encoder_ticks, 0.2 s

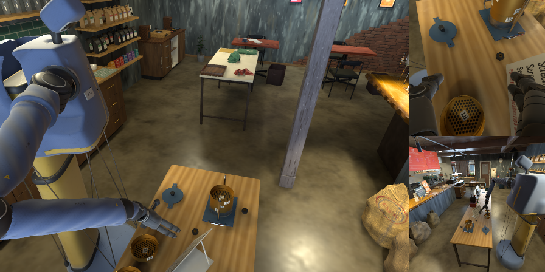R joints 59 85 -108 126 -15 -15 149, 478 -376 129, 36 42 -83, 75 -66 -1, 144, tips 0 -84 177, 15 83 178, -15 82 179. Torso joints 918. Base. Camera 585 -1206 1146, 8 84 -53, 100 -8 3
2717,3013,815,3483,1875,1881,3744,144,0,-84,177,15,83,178,-15,82,179,918,0,0,2048

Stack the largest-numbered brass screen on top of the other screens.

2664,3046,790,3483,1960,1891,3700,144,0,-85,177,15,83,178,-15,82,179,918,0,0,2048
